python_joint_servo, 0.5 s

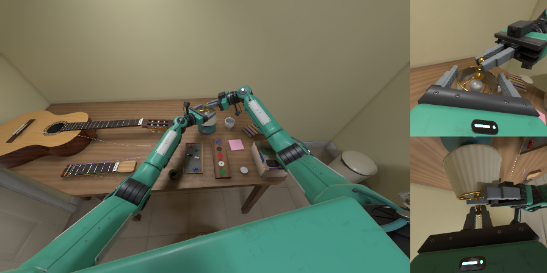R joints 47 26 -26 66 -90 65 -59, 791 -194 181, 38 81 -45, -90 43 0, 14. L joints 44 -8 -36 52 -90 24 -71, 792 -186 150, 56 -82 -9, -83 -56 1, 95. Torso joints 643. Camera 133 -20 672, 65 -15 -74, -23 -97 0
right.servo_j([0.817, 0.455, -0.456, 1.158, -1.576, 1.143, -1.037])
right.gripper.move(0.014)
left.servo_j([0.772, -0.140, -0.629, 0.905, -1.564, 0.420, -1.242])
left.gripper.move(0.095)
torso.move(0.643)

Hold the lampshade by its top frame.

right.servo_j([0.807, 0.448, -0.459, 1.147, -1.576, 1.131, -1.054])
right.gripper.move(0.009)
left.servo_j([0.773, -0.139, -0.630, 0.904, -1.565, 0.420, -1.239])
left.gripper.move(0.089)
